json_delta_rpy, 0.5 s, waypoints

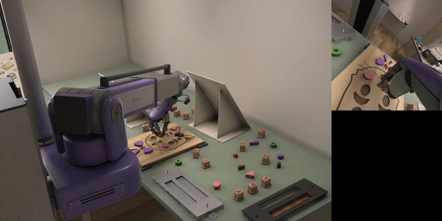R 441 437 61, 0 2 -100, -100 3 0, 4, tips 15 37 122, 24 52 120, 6 60 123, -8 28 65, -17 31 56. Base. Camera -182 -1002 883, 38 83 -42, 89 -45 -9

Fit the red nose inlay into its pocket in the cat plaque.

{"arm": {"position": {"x": -1.5, "y": 2.0, "z": -20.5}, "rotation": {"roll": 0.0, "pitch": 0.0, "yaw": 1.0}, "grip": 0.00, "thumb": {"thumb_x": -1.0, "thumb_y": 7.0, "thumb_z": -3.0}, "index": {"index_x": -1.0, "index_y": -1.0, "index_z": 0.0}, "middle": {"middle_x": -0.3, "middle_y": -8.0, "middle_z": -4.0}, "ring": {"ring_x": 0.0, "ring_y": 1.0, "ring_z": -2.0}, "little": {"little_x": 0.6, "little_y": 0.1, "little_z": 0.8}}}
